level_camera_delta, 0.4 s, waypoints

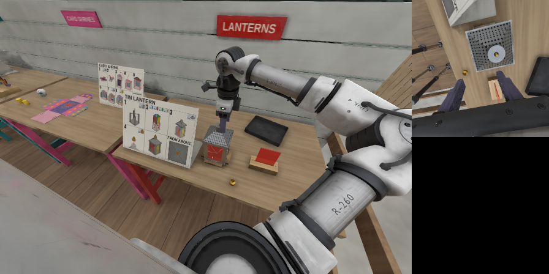R 75 347 415, 4 100 -1, 33 -1 94, 62. Base. Camera 1406, 0 71 70, 100 0 0

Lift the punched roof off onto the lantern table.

R487539548501501501500 B500500500
